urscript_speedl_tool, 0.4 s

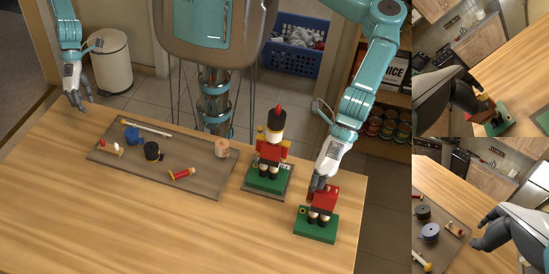R -369 924 994, 27 96 -7, -26 0 -97, 17, tips 15 24 124, 15 70 126, 7 43 74. L 264 892 670, -14 99 5, 36 0 93, 15, tips 15 -26 124, 15 -68 125, 7 -44 69. Base. Camera 1972, 0 73 68, 100 1 0

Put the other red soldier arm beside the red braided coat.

speedl(in_tool([0.220, 0.049, 0.124, 0.09, -0.48, -0.57]), a=5) # right
rq_move(210) # right
set_thumb([0.000, 0.000, 0.000]) # right
set_index([0.000, 0.000, 0.000]) # right
set_middle([0.000, 0.000, 0.000]) # right
speedl(in_tool([0.214, 0.021, -0.087, -0.47, 0.08, -0.16]), a=5) # left
rq_move(215) # left
set_thumb([0.000, 0.000, 0.000]) # left
set_index([0.000, 0.000, 0.000]) # left
set_middle([0.000, 0.006, 0.006]) # left
set_base([0.000, 0.000, 0.000])
